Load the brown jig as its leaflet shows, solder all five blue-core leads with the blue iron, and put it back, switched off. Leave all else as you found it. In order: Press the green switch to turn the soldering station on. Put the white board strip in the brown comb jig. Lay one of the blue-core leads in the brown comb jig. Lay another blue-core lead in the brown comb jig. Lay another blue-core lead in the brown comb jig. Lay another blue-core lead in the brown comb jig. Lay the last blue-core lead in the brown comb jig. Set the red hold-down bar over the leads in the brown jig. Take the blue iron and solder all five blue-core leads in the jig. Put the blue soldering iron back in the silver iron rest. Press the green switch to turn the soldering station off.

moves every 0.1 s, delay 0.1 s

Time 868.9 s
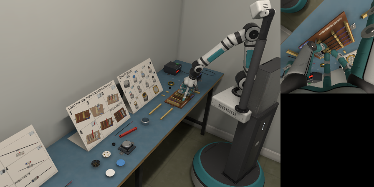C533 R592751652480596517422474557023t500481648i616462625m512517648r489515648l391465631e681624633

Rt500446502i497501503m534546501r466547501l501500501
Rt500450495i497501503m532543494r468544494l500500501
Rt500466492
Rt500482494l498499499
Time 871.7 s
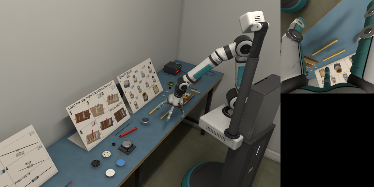C533 R557751592480596518422474557158t500410646i613463629m553573646r447573647l389464631e647624572

hold
hold
hold
hold
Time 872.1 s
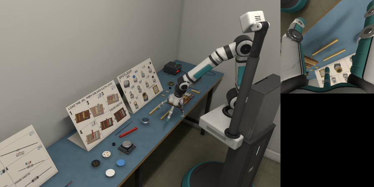C533 R557751592480596518422474557158t500410646i613463629m553573646r447573647l389464631e646624572

R488499494501495499500t500501500m499499500l498499498
R474498488502489497500t500505500m497496500r503497499
R470499486503481495500t500508500m495494500r505494500
R472499487504474494500t500510500m494492500r506492500
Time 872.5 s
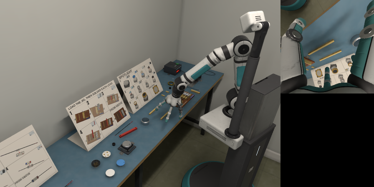C533 R550750588481597518415475547157t500414647i613463629m551570647r449570647l388464630e638625572

R474498487504471494500t500510500m494492500r506492500
R476498488504471494500t500508500m494492500r506492500
R477498489503471494500t500506500m494492500r506491500
R477498489503471493500t500505500m494491500r506491500
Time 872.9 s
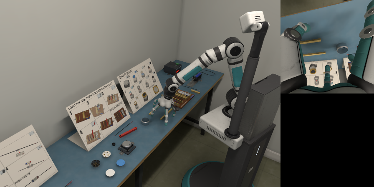C533 R538750583484597516402483505132t500426647i613463629m543560647r457560647l388464630e628628571

R477498489503470494500t500505500m493491500r506491500
R477498489503470494500t500507500m493491500r506491500
R477498489502471494500t500508500m493491500r506491500
R477498490502471494500t500508500m493490500r507491500
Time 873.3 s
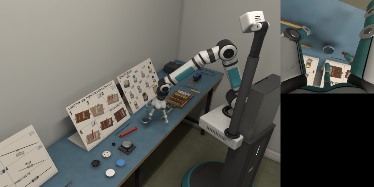C533 R528750578488598514408494461109t500433647i613463629m535549647r464549647l388464630e619631570

R477498490502470495500t500508500m493490500r507491500
R477498489501470495500t500508500m493490500r507491500
R478498489501470495500t500508500m493490500r507491500
R478499489500470496500t500509500m493490500r507490500
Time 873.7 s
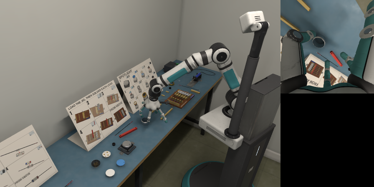C533 R517749573491599511434502425084t500444647i613463629m527537647r472539647l388464630e610636569

R477498489500470496500t500510500m493491500r507490500
R477498489500471496500t500510500m493491500r507490500
R478498489500471496500t500511500m493491500r507490500
R479498490500470496500t500511500m494491500r507490500
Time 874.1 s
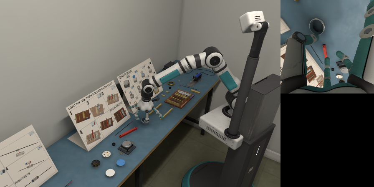C533 R507749568494600507474506404058t500456647i613463629m519527647r480527647l388464630e601642568

R478498490499470496500t500511500m497495500r504495500
R478499489499470497500t500511500m498496499r503496499
R478499489498470498500t500511500
R478500489498470498500t500502499m498497499r503496499
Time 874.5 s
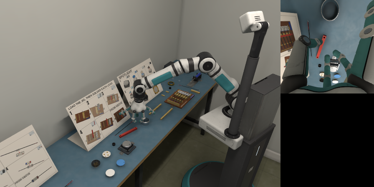C533 R497749563497600504520505402037t500470647i613463629m514520647r485520647l388464630e593650567

R476502489498471498500t500508496i497501503m494492496r506492496l501500501
R475505488498473498500t500503500i500500501m499500500r500499500l499500499
R479511490499481499500t500503499m499499499r501498499l499500499
R486514492499489500500t500508497i496501503m496495497r504495497l502501501
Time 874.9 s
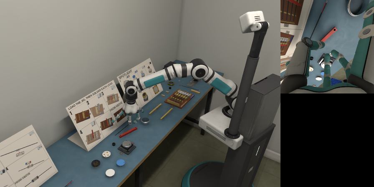C533 R486751558500600500558500419025t500477645i612463630m511516645r489515645l388464630e583662565

R493509496t500500501i500500499m502502501r498503501l499500498
R499502499t500500501i502500498m500500501r500501500l498499498
Rt500496503i505498495m504505503r496505503l498499498
R502498500500500500500l498499498
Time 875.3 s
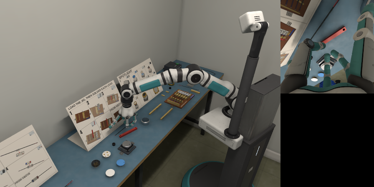C533 R482755557500600500563500423024t500478645i608465634m511516645r489516645l392465633e581665565

Rt500499501i502499498l496499496
Rl496499496
R502501500
R503514501
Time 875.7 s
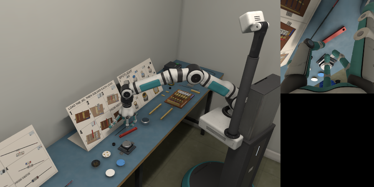C533 R482755557500600500563500423030t500477647i608465633m513518647r487518647l391465633e581665565

R504527502i504499496
R504531502501500500500
R503527501
R502518500
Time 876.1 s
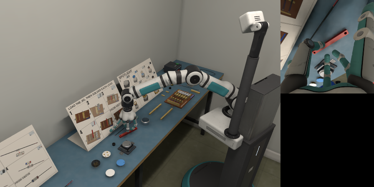C533 R484766558501600500563500423030t500477647i608465633m513518647r487518647l391465633e579669565

R502511500i506498494
R501505500
Ri504499496
Ri504499496
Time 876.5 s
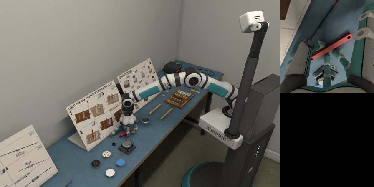C533 R483771558500600500563500423030t500477647i610464632m513518647r487518647l391465633e578670565

hold
Ri504499496
hold
R502498499
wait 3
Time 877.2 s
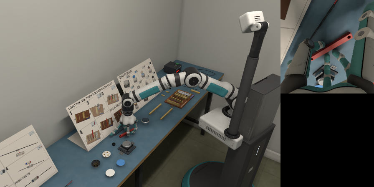C533 R484771558500600500563500423030t500477647i610465632m513518647r487518647l391465633e578670565

Rt500504500i503499497m498497500r502497500
Rt500505500m497496500r503496500
Rt500505500m497496500r504496500
Rt500505500m497496500r504495500
Rt500505500m497496500r504495500
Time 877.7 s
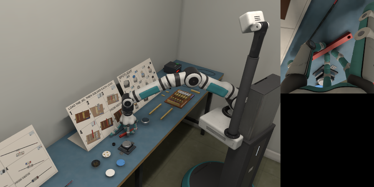C533 R484771558500600500563500423020t500482647i610465632m511515647r490515647l391465633e578670565

Rt500505500m497496500r503495500
Rt500500499m497495500r504495500
Rt500499499m498497500r501499499
Rt500508496i502499498m497495497r504494496l497499497
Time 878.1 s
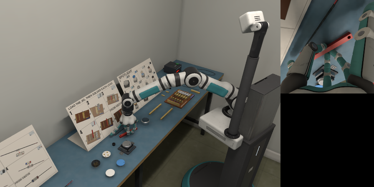C533 R484770558500600500563500423014t500484648i610465632m509512648r492512648l391465633e578670565

Rt500516493i499500501m494492494r506490493l500500499
Rt500520489i496501503m492489491r508487491l503501502
Rt500518490i494502505l505501504
Rt500516490i494502505m493488491l504501503
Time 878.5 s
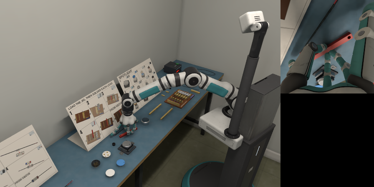C533 R484771558500600500563500423010t500486647i607465635m507511647r494511647l396466637e578670565

Ri494502505r507486491
Rm494488492l501501501
hold
hold
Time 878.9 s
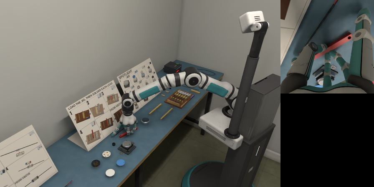C533 R484771558500600500563500423010t500486647i601467640m507511646r494511647l400468640e578670565

R501494500
R501489500
R502480500
R504474502
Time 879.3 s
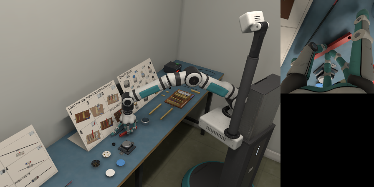C533 R484766558500600500563500423010t500486647i600467640m507511646r494511647l400468640e580668565

R509471508500501500500r506485491l501500500
R515472515500503500500
R523476524500506500500
R530480532500509500500m495487492l504501502
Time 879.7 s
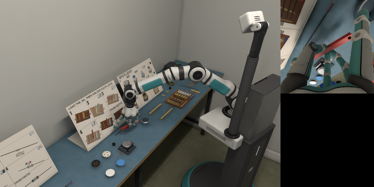C533 R488756562500600500561500421010t500486647i600467640m507511646r493510647l401468640e584661567

R537485538500513500500r505485491l506502503
R541490543500516500500
R543494545500517500500l505502503
R543496545500517499500l505501502
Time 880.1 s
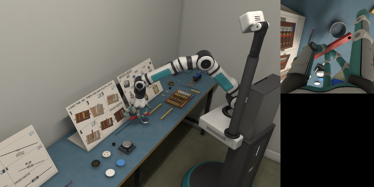C533 R506751582499600500540500408010t500486647i600467640m507510646r493510647l407470643e599644575

R543497545500518499500
R542498545500518500500
R543499545501517500500
R543499545501517499500
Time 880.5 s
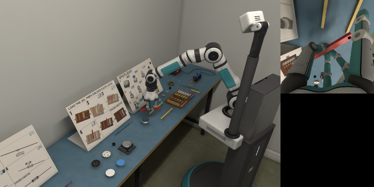C533 R525751602499600500514500401010t500486647i600467640m507510646r493510647l411471645e611636582

R543499545500517499500
R542499545500517499500
R542499545500518499500
R543499545501518500500
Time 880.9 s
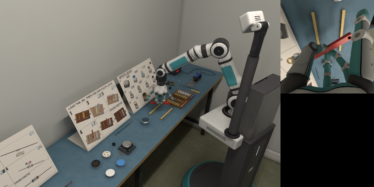C533 R543751622500600499487499401010t500486647i600467640m507510646r493510647l411471645e621632587

R543499545501517500500
R543498545500517499500
R543499545500517499500m496487492r504485491
R543499545501517500500
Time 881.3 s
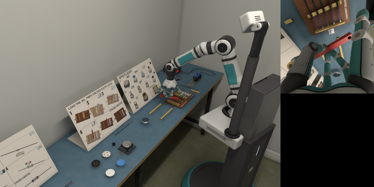C533 R562751642500600499462499408010t500486647i600467640m507510646r493510647l411471645e629630592

R542499545501516500500
R542499544501514499500
R538502540500510499500
R531506533500506499500
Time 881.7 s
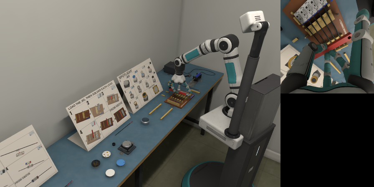C533 R580751661500600499443499418010t500485647i600467640m507510646r493510646l411471645e634630598

R520512520
R509516509
R503511502501500500500t500518489m497488493r503485492
R501503500
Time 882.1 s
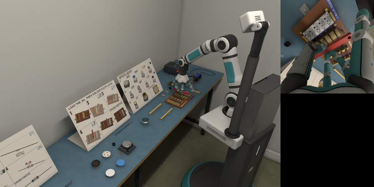C533 R585757667501600499441500419010t500485647i600467640m507510646r493510646l411471645e633632602

hold
hold
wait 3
R500499500
hold
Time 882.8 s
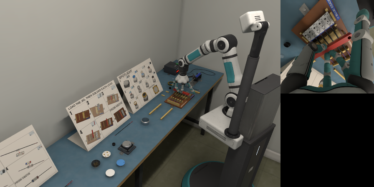C533 R585757667500600500441500419010t500485647i600467640m507510646r493510647l411471645e633632602

hold
hold
R502500500501499500500
R502502501504498499500
R501503501504498498500m498488493r502485492
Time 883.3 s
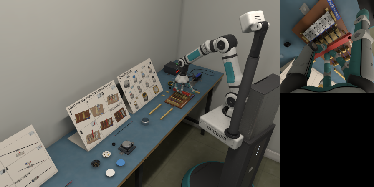C533 R585757667501600500442500419010t500485647i600467640m507510646r493510647l411471645e633632602

R501504500502499499500
R501505500501500500500
R502505499
R502505499
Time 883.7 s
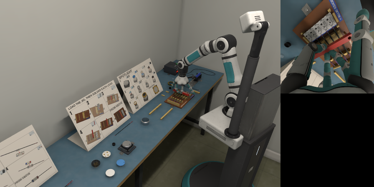C533 R585760667502600504443505418010t500485647i600467640m507510646r493509647l411471645e632633602

R501505500
R501505500
R501504500
R501504500
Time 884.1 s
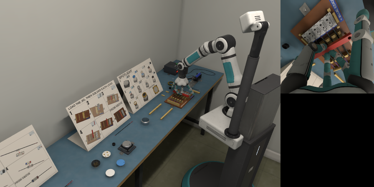C533 R585762667502600504443505418010t500485647i600467640m507510646r493509647l411471645e631633604

R501504500
R501503500
Rm499488494r501485492
hold
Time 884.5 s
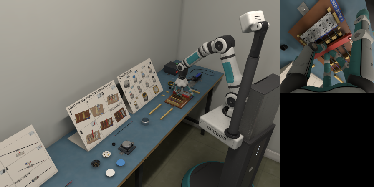C533 R585764667502600504443505418010t500486647i600467640m507510646r493510647l411471645e631634604

hold
Rt500510495m499494498r501493497
Rt500499500m500499500r501500500
Rm500500499r499500500
Rt500499500m501500499r499500499
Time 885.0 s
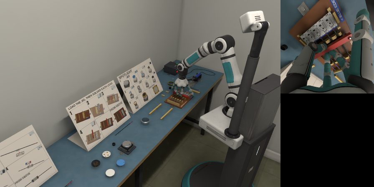C533 R585764667502600504443505418012t500485647i600467640m508511647r493511647l411471645e630634604

Rt500499500m501500499r499500499
Ri501500499m501501500r499501500l498500499
Rt500494500m503503500r496504500l497499499
Ri507498495m504505500r495505500l487496493
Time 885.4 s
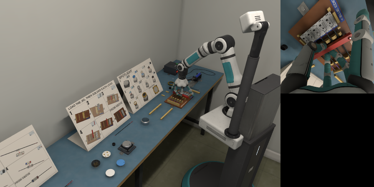C533 R585764667502600504443505418015t500484647i600468640m509513646r492513647l410471644e630634604

Rt500494500i510497492l484495490
Rt500496500i509497492m501502501r498502500l485495490
Ri506498494l489497492
Rt500501500i504498496r501500500l492498494
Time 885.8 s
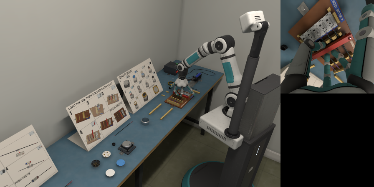C533 R585764667502600504443505418027t500477646i609465633m512517646r488517647l394465635e630634604

Rt500503500
hold
Rl499499499
R501495499t500497500i501500500m503503500r497503500
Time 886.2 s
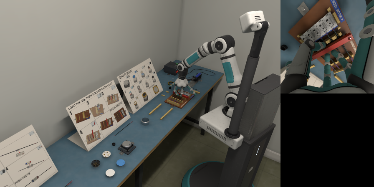C533 R585764667502600504443505418025t500479647i612463629m511516647r489517647l388464630e631634604

R501487499t500492500m505506500r495506500
R503480501t500491500m505507500r495507500
R506475505500502501500t500495500m504505500r496505500
R512476512499505503500
